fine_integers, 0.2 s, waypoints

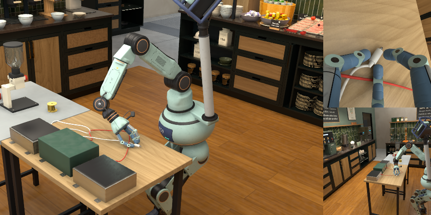R 354 225 820, -40 65 -64, 62 71 33, 24, tips 0 -21 146, 18 10 147, -15 11 146. Base. Camera 1229 1795 1796, -50 -77 -40, -85 53 4
35430,22546,82047,-6760,-22896,-7422,2393,0,-2069,14644,1773,1016,14669,-1518,1106,14603,0,0,0

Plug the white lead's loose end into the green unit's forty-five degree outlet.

35871,21956,81891,-6769,-22895,-7403,2613,0,-2080,14645,1803,1048,14690,-1881,1011,14666,32,-11,0
